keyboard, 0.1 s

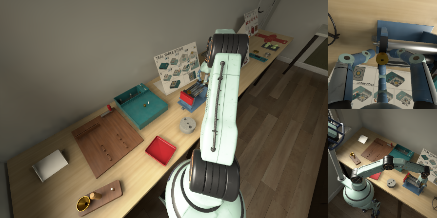R 284 551 707, 1 100 0, -95 1 -32, 36, tips 0 -26 146, 23 13 146, -23 13 146. Base. Camera 700, 0 78 63, 100 0 0

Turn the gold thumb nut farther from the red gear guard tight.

> q12 x19 thumb 0 6 0 index -5 -3 0 middle 5 -3 0
